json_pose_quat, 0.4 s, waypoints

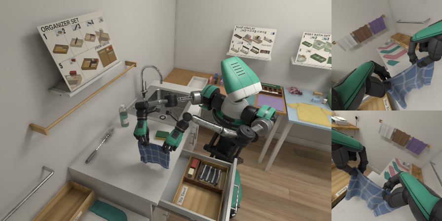R 673 -233 339, -6 26 -96, 88 46 6, 0, tips 17 43 122, 23 58 125, 7 56 124, -10 43 56, -22 42 51. L 635 -119 341, 12 -22 -97, -97 -22 -7, 0, tips 17 -43 122, 24 -58 124, 6 -57 124, -11 -43 56, -22 -42 51. Base. Camera 1203 375 1164, -60 -53 -59, -67 75 1
{"right": {"position": [0.673, -0.233, 0.339], "rotation": [0.094, -0.510, -0.850, -0.095], "gripper": 0.000, "thumb": [0.017, 0.043, 0.122], "index": [0.023, 0.058, 0.125], "middle": [0.007, 0.056, 0.124], "ring": [-0.010, 0.043, 0.056], "little": [-0.022, 0.042, 0.051]}, "left": {"position": [0.635, -0.119, 0.341], "rotation": [0.047, 0.772, -0.623, 0.117], "gripper": 0.000, "thumb": [0.017, -0.043, 0.122], "index": [0.024, -0.058, 0.124], "middle": [0.006, -0.057, 0.124], "ring": [-0.011, -0.043, 0.056], "little": [-0.022, -0.042, 0.051]}, "base": [0.000, 0.000, 0.000]}

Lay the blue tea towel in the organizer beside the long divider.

{"right": {"position": [0.707, -0.085, 0.329], "rotation": [0.030, -0.492, -0.851, -0.181], "thumb": [0.017, 0.052, 0.118], "index": [0.022, 0.052, 0.122], "middle": [0.006, 0.052, 0.122], "little": [-0.021, 0.041, 0.052]}, "left": {"position": [0.670, 0.030, 0.331], "rotation": [-0.058, 0.758, -0.629, 0.164], "thumb": [0.016, -0.051, 0.118], "index": [0.023, -0.053, 0.122], "middle": [0.005, -0.054, 0.122], "little": [-0.021, -0.041, 0.051]}}
